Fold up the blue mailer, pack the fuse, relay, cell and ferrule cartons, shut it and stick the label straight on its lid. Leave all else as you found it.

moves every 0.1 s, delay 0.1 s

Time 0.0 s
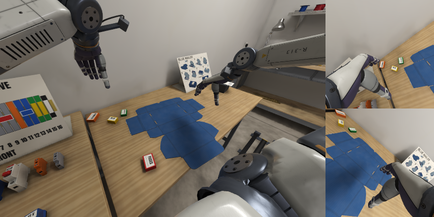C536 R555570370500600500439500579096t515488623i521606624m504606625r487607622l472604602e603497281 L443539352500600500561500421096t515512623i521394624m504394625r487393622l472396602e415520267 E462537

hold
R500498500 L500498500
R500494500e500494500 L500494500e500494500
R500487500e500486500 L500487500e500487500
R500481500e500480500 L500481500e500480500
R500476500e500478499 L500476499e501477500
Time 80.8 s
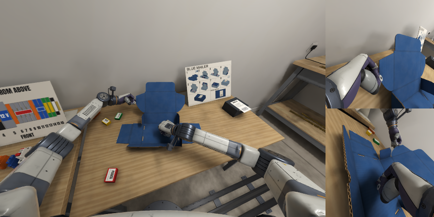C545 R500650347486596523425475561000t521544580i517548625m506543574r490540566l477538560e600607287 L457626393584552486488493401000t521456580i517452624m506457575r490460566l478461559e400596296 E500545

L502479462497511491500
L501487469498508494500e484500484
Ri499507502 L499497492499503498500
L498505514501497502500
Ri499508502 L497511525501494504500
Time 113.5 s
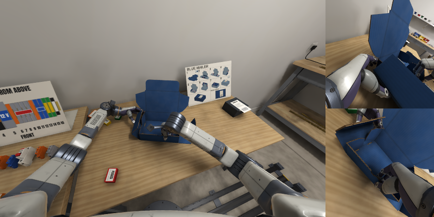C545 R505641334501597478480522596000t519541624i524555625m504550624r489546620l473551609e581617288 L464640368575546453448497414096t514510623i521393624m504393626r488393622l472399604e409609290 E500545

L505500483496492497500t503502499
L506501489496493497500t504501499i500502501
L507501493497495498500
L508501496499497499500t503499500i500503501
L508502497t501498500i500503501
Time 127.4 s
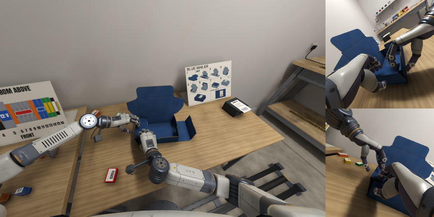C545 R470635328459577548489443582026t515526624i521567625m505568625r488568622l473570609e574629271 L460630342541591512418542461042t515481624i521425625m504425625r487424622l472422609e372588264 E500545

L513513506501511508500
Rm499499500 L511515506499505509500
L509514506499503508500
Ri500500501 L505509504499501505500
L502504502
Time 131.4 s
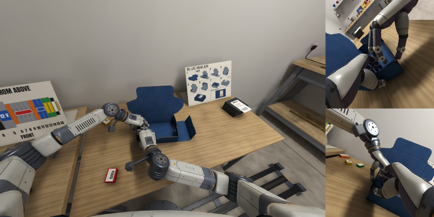C545 R469633329458578546487444582026t515526624i521567625m504567625r488568622l473570609e573628273 L466642345507600501401507491034t515473625i521425626m504424625r488428622l472429609e385591284 E500545

L499505500499502505500t501493498i500505499m500502500r500502499l501498500
L500505500499503505500t502479492i500514497m500506498r500503499
Lt504468485i500521495m500510497r500505499
L500503500500501502500t504467483i500521494m501510497
L500502500500500500500t503470485i499522494m501509498r500504499l500501500
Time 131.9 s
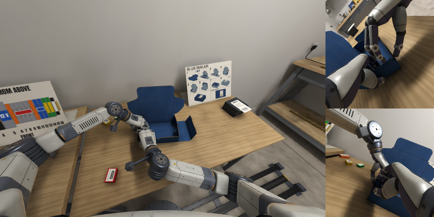C545 R469633329458578546487444582026t515526624i521567625m504567625r488568622l473570609e573628273 L465644345499600500400499495018t516462622i521429625m504429624r487430621l473428609e387590287 E500545

L501501500500499499500t503475488i499523493m500510498r501505499l500502500
L501500500500498497500t503479490m500510497r501505499
L500500500501499496500t503478490i499523493m500510497r501505499l500502500
L500500501501499496500t503477489i499523492m500510496r500505499l500502500
L500500500
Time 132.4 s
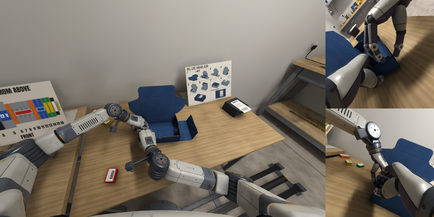C545 R469633329458578546487444582026t515526624i521567625m504567625r488568622l473570609e573628273 L466644345503600501400503493011t516457620i521431625m504431624r488432621l473431609e386590286 E500545

hold
Lm501510497r500505499l500501500
hold
R501500500
R507503502500499500500 Lt502478489r501506498
R512507503500498500500e517495502
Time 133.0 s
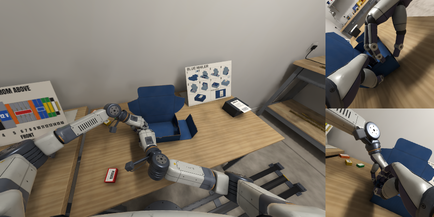C545 R469633329458578546487444582026t515526624i521567625m504567625r488568622l473570609e574628273 L466644345504600501400504493011t516457621i522432625m504432625r487433621l473432609e386591286 E500545

R510510503500498500500
R504511501
R501512501
R500514501 Lt502477490i499523491m500510496l500501500
R500515502t500503500i499497500r500495500l500495500
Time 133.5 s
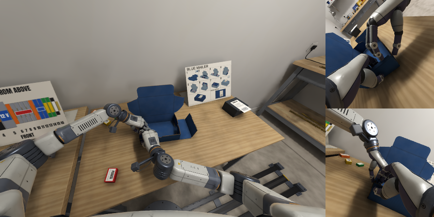C545 R472635330456577546485443581028t515526624i522571625m504567625r488568622l473570609e579627273 L465644345503600501400503492010t516458621i521433625m504433624r488435621l473432609e386591286 E500545

R500516503t500507499i499494499m500498500
R500516504
R500517504t500497500i499494499m500501500r500504500l500504500 Lt503476488r500504499l500501500
Ri499492500
Rt500495501i498490500
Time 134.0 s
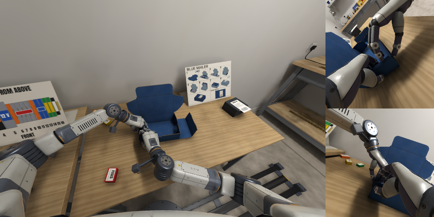C545 R472636330454575548486441580025t515530624i522574625m504566625r488564622l473566610e579628272 L465644346503600501400503492007t515458622i522436624m504436624r488437620l473434609e386591287 E500545

Rt500498500i498489499 Lt503475488i498520492r500503499l500502500
Ri497487498
Rt500501500i498486498 Lm501506498
Ri498484498 L503501502500500501500t504479490i500516494m501505498
Ri499483497 L508501504499499505500t503485494i501513496m500504499r500502500
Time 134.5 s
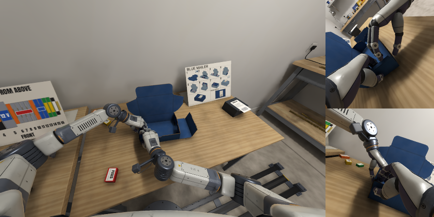C545 R472636330455575548486441579030t515526624i521574626m504567625r488568622l473570610e579628272 L465644346503600501400503492004t515456621i520438624m504438623r488439620l472436609e385591286 E500545

R499516504i499482497 L512502505499498509500t502489496i500512496m500502499
R499517504496500497500i499481496 L512503504499499511500t502489496i500509497m500501500r500501500
R498518503i499481496 L509505503498500511500t501488496i500505498m500498501r500498501
Ri500480495 L506507503498500509500i500501499
R498519503i500479495 L505507503499500508500t500486495m500498501
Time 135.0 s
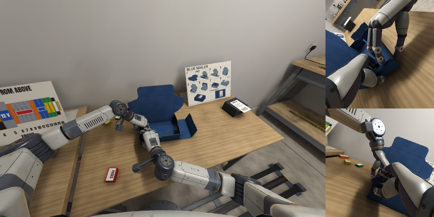C544 R473636331455575549487440579029t515527624i520573626m504567625r488568622l473570610e579628272 L467644347488599499401488490007t516463624i521443623m504439623r488440620l472436609e390589293 E500545

Ri500478494 L505506502499500506500i500499500
R498518502i499478494 L505506502499500504500t500486495m500499500
Rt499500500i499477494 L504506502499501503500t501483494i500499501
Ri499476493 L504506502499501502500t501484494
Ri500475493
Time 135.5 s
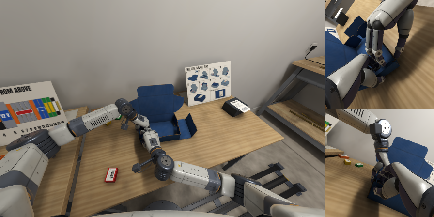C544 R473636331455575549487440579028t515526624i521572626m504567625r488568622l473570610e579628272 L467645346478597498403478490010t516464624i521442623m504437624r488438621l472436609e393588296 E500545

L504504502500500500500
Ri500474492
Lm500499500
Ri498473491
Ri498472491
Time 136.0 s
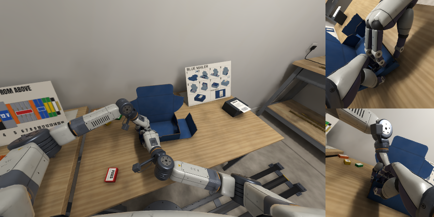C544 R473636331455575549487440579028t515526624i522571626m504567625r488568622l473570610e579628272 L467645346476597498404476490010t516464624i521442623m504437624r488438621l472436609e393588296 E500545

hold
Ri499472490 L503503502500501498500t501485495
R497519500i499472490 L503502502500501493500t500492497i500498501m500500501r500499501l500499500
Ri499471490 L503501502500500488500t499501499i500495501r500497501l500498500
L502500502501500486500t499506500i500495501m500500501l500497500
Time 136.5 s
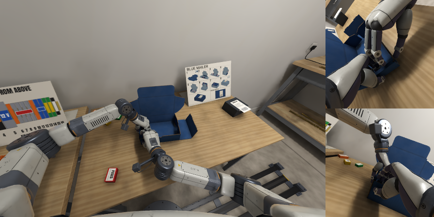C545 R473636331455575549487440579028t515526624i520570626m504567625r488568622l473570610e579628272 L467645346479598499403479491011t516464624i521441624m504436624r488438621l472436609e392589295 E500545

R498520500i500471490 L500500502501500487500t499505500i500496501
L499501501501500489500
L498501502500500492500
hold
Rt501501500
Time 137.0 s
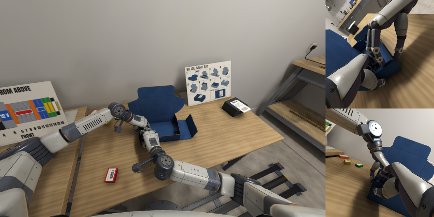C545 R472636331454574549487440579028t515526624i519569626m504567625r488568622l473570610e579628272 L468645346498600500400498490021t515472624i521436625m504436625r488435622l472433610e388591289 E500545

Lt500499500
Ri501471489
hold
hold
R498515498t499502500i494470489 L500499501500499498500t500501500i500497500m500497500r500497500l500497500
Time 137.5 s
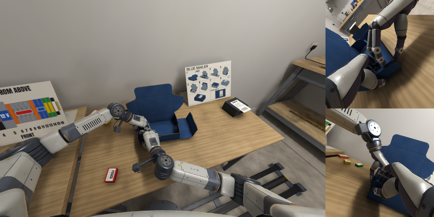C545 R472636331455575549487440579028t516526625i526570626m504567625r488568622l473570610e579628272 L468645346500600500400500491022t515473625i521436625m504436625r488435622l472433610e388591288 E500545

R499511497t498502500 L501498501501498496500
R499508498
R499507498 L500500501
R499507498t499502499
R499507498i495478490
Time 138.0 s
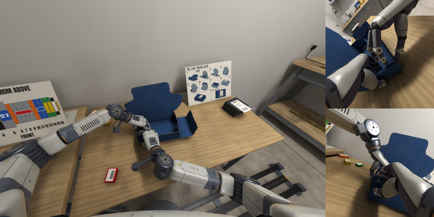C545 R472636331455576548487442580024t515525625i525562625m504567625r488568622l473570610e578628272 L469644346503600501401503489027t515475625i521433625m504433625r488433622l472430609e387592287 E500545

Ri498500499 L500500501
Ri498505502
Ri498509503 Lt499498499
Ri498510504 Lt500499499
Rt500501500i500513504
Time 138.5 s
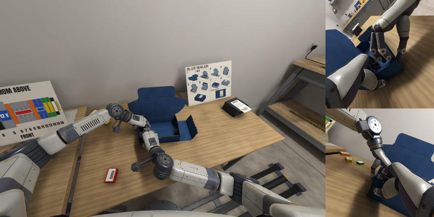C545 R472637330457578546485444581018t515526624i520552620m504567625r488568622l473570610e578628272 L469644346503600501401503489027t515474624i521433625m504433625r488433622l472430609e387592287 E500545

Rt501500500i502511503
Rt500499500i501509502 Lt500500501
R500500499i501507502
Ri501505501 Lt501498500
Ri502503501 Lt501498500
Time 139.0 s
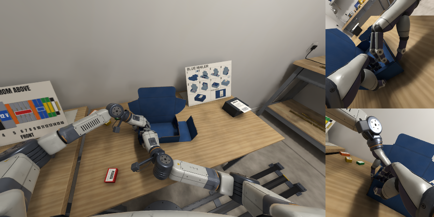C545 R472637330457578546485444581026t515527624i520567625m504568625r488568622l473570610e578628272 L469644346503600501401503489028t514475625i521433625m504433625r488433622l472430609e387592287 E500545

R499500500
hold
Lt501497499
R500500500
Ri500501500
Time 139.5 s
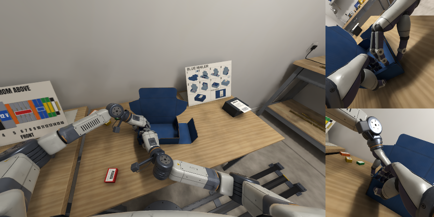C545 R472637329457578546485444581027t515526624i522569626m504568625r488568622l473570610e578628272 L469644346503600501401503489027t515475625i521433625m504433625r488433622l472430609e387592287 E500545

Ri499500500
Lt501497500
Ri500499500
R500497499500502500500t500491500i500509500m500509500r500509500l500509500
R501485497500507500500t500479500i501524499m500521500r500520500l500520499e489502500
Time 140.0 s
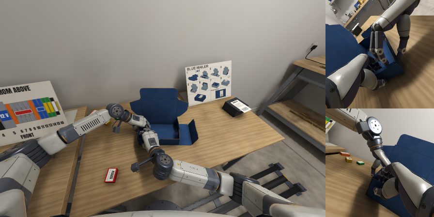C545 R472637329457578546485444581027t515526624i521568626m504568625r488569622l473570610e578628272 L469644346503600501401503489025t515473624i521433625m504433625r488433622l472430609e387592287 E500545

R504473496500509499500t500469501i500540497m500527501r500529500l499525497e487502503 Lt501499500
R515469499498501496500t501471499m500525501r500523500l500520494
R527472502496491493500t501482498i500513498m500520500r500515499l500513495 L500496500t500501500
R539474508496483491500t500492498i499507498m500513499r500509499 L500482499t499502500
R543477508495477490500i499500500r500507499l500504498e567448531 L501468500e493485503
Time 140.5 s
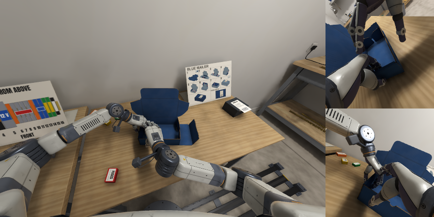C545 R480624329462582543480448583096t515490624i521607624m504604626r488602622l472601604e580625276 L469643346503600500401503489025t516472624i521433625m504433625r488433622l472430609e388592287 E500545

R545476508494475489500i500499500m500501499l500503499 L500463499
R546477508494475489500 L499467497500497499500
R546479509494475489500 L499473494499488497500
R547482511496476491500 L499479489499479496500
R549488515499479494500 L499484485499474495500
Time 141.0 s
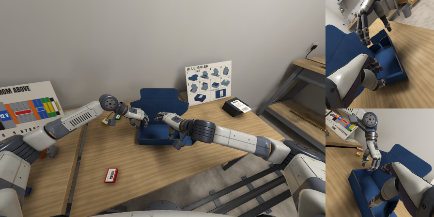C545 R503614332466592518437463569096t515488623i521606624m504606625r488607621l472603603e613593287 L469626344506600501403506478026t515474624i521433625m504433625r488433622l472430609e383585286 E500545

R550494517502482497500 L500487483499473495500
R548497519503484498500 L501490484499475495500
R544498519503486499500 L503492486499477495500
R543499519503486499500e510494484 L506496488497477497500
R545500519503484498500e506506486 L510499489495477501500
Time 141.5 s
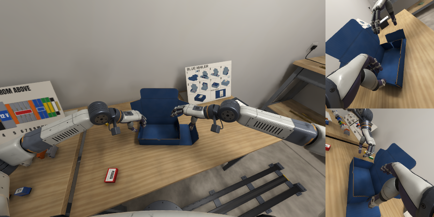C545 R527611341466593512418465545096t515488623i521606624m504606625r488607621l472603603e630569279 L469621336513599504423512438026t515474624i521433625m504433625r488433622l472430609e375583276 E500545

R544502517503483498500 L516503491493476504500
R540504516504483499500 L521507493491475506500
R528512510504483505500 L524510493489474507500
R509524502504485515500 L525511493488475508500
R496533497504489519500 L523513494489476508500e544516533
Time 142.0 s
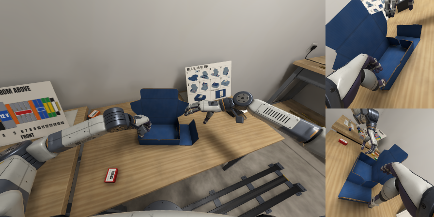C545 R546615348460591507410460517096t515488623i521606624m504606625r488607621l472603603e631574275 L479624331505600493457496410026t515474624i521433625m504433625r488433622l472430609e386591285 E500545

R490535496503493518500 L521515495490478507500
R489535497502496513500 L515519496493484505500
R490535498502498508500e487524501 L508524496
R493533499501499504500e489518502 L502528498499498501500
R494531500500500503500e488519501 L500530499
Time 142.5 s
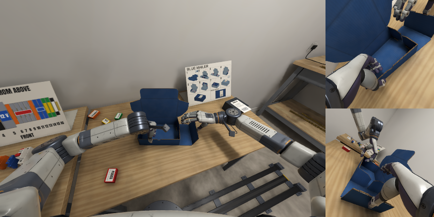C545 R541632346438578506422438507096t515488623i521606624m504606625r488607621l472603603e624590274 L486633328500598481484481403026t515474624i521433625m504433625r488432622l472430609e402599295 E500545

R496524501500500503500e489518499 L501524499
R498512500 L500512500
R500503500 L500503500
hold
hold
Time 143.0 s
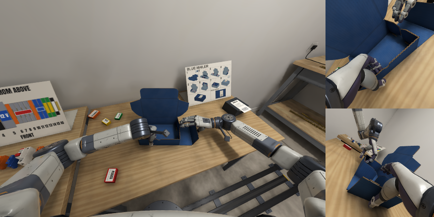C545 R539640346436576506424435507096t515488623i521606624m504606625r488607621l472603603e620597274 L486641328500598481484481403026t515474624i521433625m504433625r488432622l472430609e402602292 E500545

L502500500t500495500i500504500m500504500r500505500l500505500
R500500500 L504500500
Lt500495500i500504500m500504500r500505500l500506500
Lt500495500i500504500m500504500r500505500l500506500
Lt500496500i500504500m500504500r500505500l500506500
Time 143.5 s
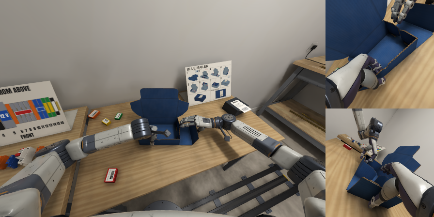C545 R539640346436576506424436507096t515488623i521606624m504606625r488607621l472603603e620597274 L487641328500598481484481403017t515469624i521437625m504437625r488438622l472436610e403602293 E500545

Lt500495500i500504500m500504500r500505500l500506500
Lt500495500i500504500m500504500r500505500l501506500
Lt500495500i500505500m500504500r500505500l501506500
Lt500495500i500505500m500504500r500505500
Lt500495500i500505500m500505500r500504500
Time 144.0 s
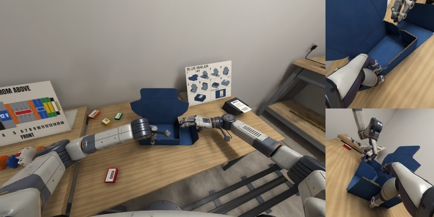C545 R539640346436577506424436507096t515488623i521606624m504606625r488607621l472603603e620597274 L487641328500598481484481403003t515462625i521443626m504444625r488446622l473446610e403602293 E500545

Lt500499500i500499500m500505500
Lt500492497i500505498m500501499r500503500l500502500
Lt502476490i499513495m500504497
R501500500 L500497500t505464481i499520491m500507495
R502501500 L500491500t505461477i499522489m500509495r501506497
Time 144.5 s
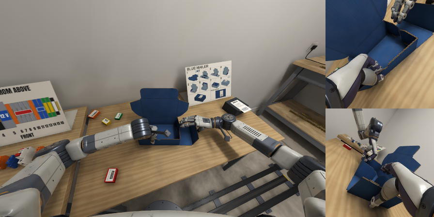C545 R539640346436577506424436507096t515488623i521606624m504606625r488607621l472603603e620597274 L487641328500598481484481403000t515459624i521445626m504446625r488450622l473448610e403602293 E500545

R503501501 L500486501499500500500t505462478i500523489r501507496
R502501501 L500484502498500500500m501509495
R500501500 L500483503497500500500
R497501500 L500484503496500500500
R494501500 L500488503
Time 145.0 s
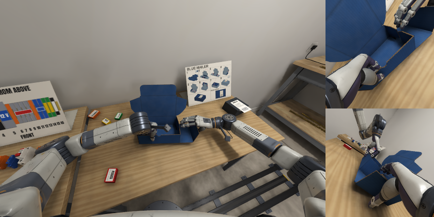C545 R540640347436577506424436507096t515488623i521606624m504606625r488607621l472603603e620597274 L487634329500598478484478404000t516457624i521445626m504447624r487451622l473449610e404600295 E500545

R490501500
R488500500
R488499500 L500502500
R490498500 L500509499
R494498500 L500520497
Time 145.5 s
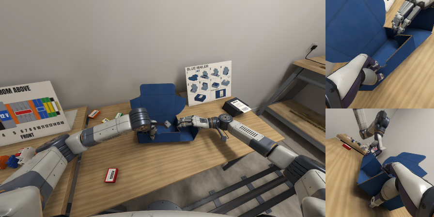C545 R535640347436577506424436507096t515488623i521606624m504606625r488607621l472603603e618598275 L487632330500597476484477404000t516457624i521444626m504447624r487451622l473449610e404599296 E500545

R496497500 L500526496t504464479
R498497500t501502501 L500526497e498506493
R498497500 L500519499
Rt502504501 L500510500
L500507499499500501500t503463478m501508496r501504498
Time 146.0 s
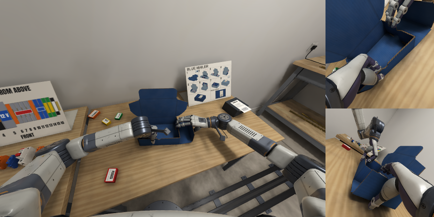C545 R534639347436577506424436507096t514485622i521606624m504606625r488607621l472603603e618598276 L487641329501597477484478404000t516458624i521445626m504448624r488452621l473449610e403602293 E500545

Rt502506502
hold
Rt502507503
R497496503500498500500
R495492506500496500500t502507502
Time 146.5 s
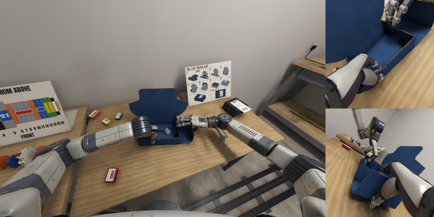C545 R534639347436577506424436506096t515486622i521606624m504606625r488607621l472603603e618598276 L487641329500597477484478404000t516458624i521445625m504448624r488452621l473449610e403602294 E500545

R493489506500496500500
R492488504 Lm500507497r501503499
R491488501
R491489501t498504501
R489491501
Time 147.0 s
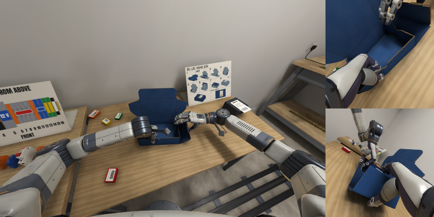C545 R530633348436577503423436503096t518489623i521606624m504606625r488607621l472603603e617597280 L487641329500597478484478404000t516458624i521445626m504448624r488452621l473449610e403602294 E500545

R487493501t497503501
R486495501e498497505
R487497501t498503501
R491499501
hold
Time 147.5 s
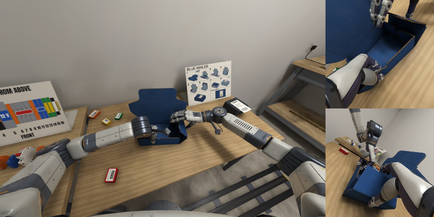C545 R524630348436577503423436503096t515489623i521606624m504606625r488607621l472603603e616595282 L487642329500597477484478404000t516458624i521445626m504448624r488452621l473449610e404602294 E500545

Rt499502500
hold
Lt502463478i499523488
R499500501t501506502i500489502m500493500r500492500l500494503
R496501501t501505502i500483502m500488500r500487500l500490505
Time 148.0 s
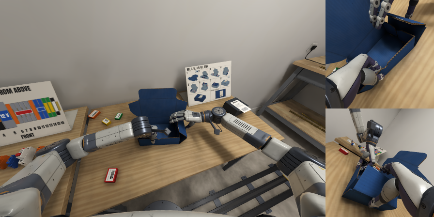C545 R523630348436577503423436503096t514489623i521606624m504606625r488607621l472603603e616596282 L487641329500597477484478404000t516458624i520445625m504448624r488452621l473449610e404602294 E500545

R494502500i500485501m500488500r500487500l500490505
R493503500t500503501i500489500m500488500r500487500l500489503 L499507499
R494503500t501502501i500491500m500488500r500487500l500490502
R494503501i500496500m500489500r500494500
R494504500t501500500i500496500m500495500r500495500l500501500
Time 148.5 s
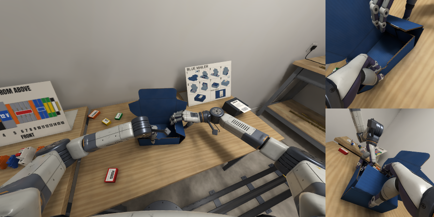C545 R521631348436577503423436503081t514489623i521583626m504586625r488585621l472587609e614596283 L487642329500597477484478404000t516458624i520445625m504448624r488452621l473449610e403602294 E500545

R493505500499499499500t501503501i500499500m500501500r500495500l500499500
R493505500499498498500t501520504i500491499m500498499
R494504501500498496500t501538505i499484498m501493499
R496505500500498494500t502548502i499481496m501490498l501496501
R496505500499498494500i499485497l501494501
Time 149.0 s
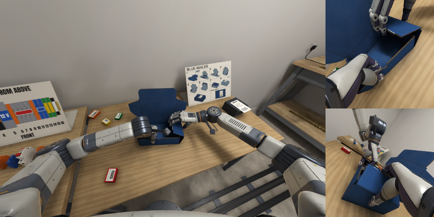C545 R519632348440580502420440501070t515492624i521576625m504579624r488580621l472589608e613596285 L487642329500597477484478404000t516458624i520445625m504448624r488452621l473449610e403602294 E500545

R496505500499498494500t502546499i500482497m500493499r500494499
R495505500500498491500i500483497r500493499
R494506500500497489500l501493502
R493506499500497488500i500483497r500495500l501493501e497485514
R494506499500498488500i500482496r500494500l501493501
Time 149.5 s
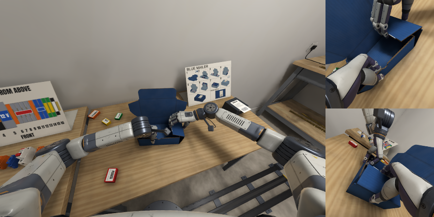C545 R519635347457590500410457497059t516498625i521574624m504571623r488576621l472588609e613591290 L487642329500597477484478404000t516458624i520445625m504448624r488452621l473449610e403602294 E500545

R495508499500498487500t500540498m500499500l501494501
R496509499500497488500 Lt501463478m501506497r500503498
R497507499r501494499l502493501
R498505499499499498500
Rt497536497
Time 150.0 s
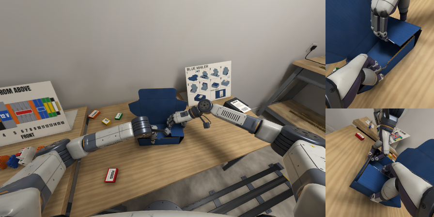C545 R519637347475597500403475495055t517503626i521575624m504571623r488575621l471587609e611584296 L487642329500597477484478404000t515458624i520445625m504448624r488452621l473449610e404602294 E500545

hold
hold
R498507499500498496500
R497510498500497490500
R498512498500497489500t496534498
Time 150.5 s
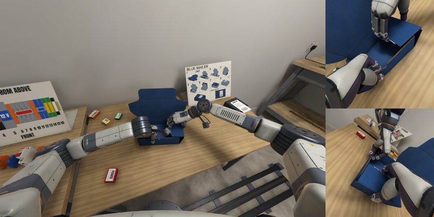C545 R519638348478598500403478495054t517504626i521575624m504571623r488575621l471587609e610583297 L487642329500597477484478404000t515458624i520445625m504448624r488452621l473449610e403602294 E500545

R499513498500497490500
R500512498500496492500 Li499524488r500502499
R501510498500496492500
R501508498500497492500
R502510498500498491500
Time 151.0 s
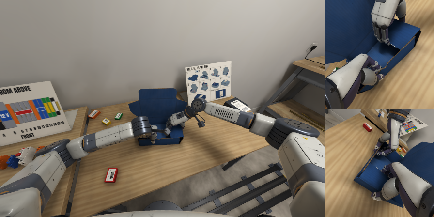C545 R520642347496600501401496490049t515510626i520577624m504571623r488574621l471586609e607580301 L487642329500597477484478404000t515458624i521445625m504448624r487452621l473449610e404602294 E500545

R501511498500499489500t497529497i500478496r500496500l503493501e492492509
R501512499500499489500r500498500e491491510
R501511499500499492500
Rt499528497r500500501
hold
